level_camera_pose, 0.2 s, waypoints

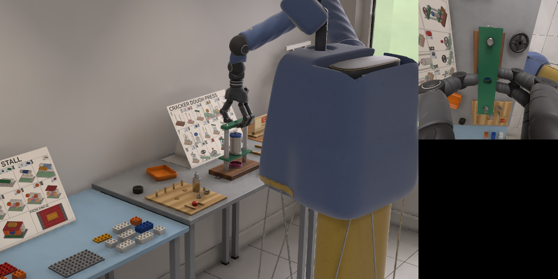R 119 864 2761, 0 100 0, 76 0 -65, 28, tips 0 -27 158, 15 23 159, -15 23 159. Base. Camera 1815, 0 32 95, 100 0 0
R530716940500600500576500435028t500500500i500500500m500500500 B500500500

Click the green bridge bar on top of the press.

R530718940500600500577500436013t500516493i500486494m500485493
